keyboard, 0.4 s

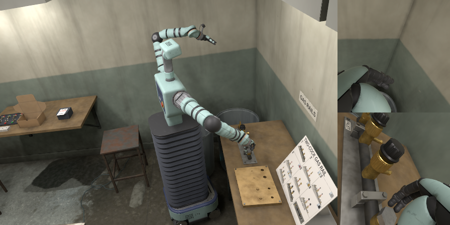R 344 1231 1367, 0 100 1, 75 0 66, 35, tips 13 15 105, 18 63 105, 3 63 105. L 244 689 2018, 76 53 -37, -20 -36 -91, 81, tips 13 10 103, 18 -89 104, 3 -89 105. Base. Camera 1287, -8 53 85, 99 16 0

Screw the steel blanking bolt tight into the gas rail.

R> d1 w1 q30
